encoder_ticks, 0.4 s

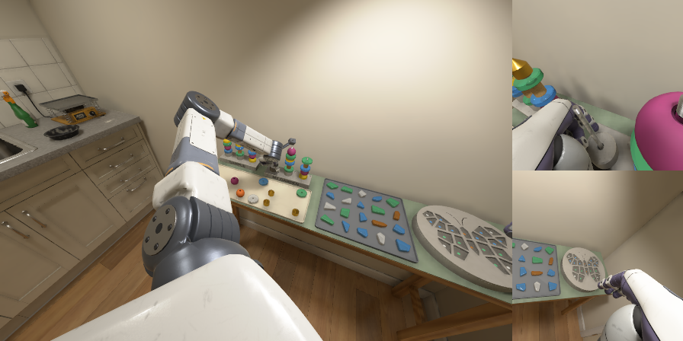R joints 117 15 -78 101 -98 101 -96, 477 31 424, 0 0 -100, 100 0 0, 96, tips 15 -12 123, 21 106 124, 4 106 125, -13 107 122, -28 104 102. L joints -54 105 17 89 48 -50 135, 492 656 53, 33 0 -95, -2 -100 0, 39, tips 15 -9 124, 15 -83 125, 6 -43 72, -10 -41 64, -22 -39 58. Torso joints 687. Base. Head 63 40. Camera 89 76 608, 35 68 -64, 89 -46 0
3374,2220,1163,3197,931,3199,956,96,15,-12,123,21,106,124,4,106,125,-13,107,122,-28,104,102,1433,3239,2237,3064,2593,1477,3579,39,15,-9,124,15,-83,125,6,-43,72,-10,-41,64,-22,-39,58,687,0,0,2048,2761,2500

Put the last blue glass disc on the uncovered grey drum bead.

3375,2220,1164,3199,931,3200,958,96,15,-12,123,21,106,124,4,106,125,-13,107,122,-28,104,102,1531,3142,2207,3138,2529,1397,3552,38,15,-10,124,15,-83,125,6,-43,74,-10,-41,66,-21,-40,60,687,0,0,2048,2760,2500
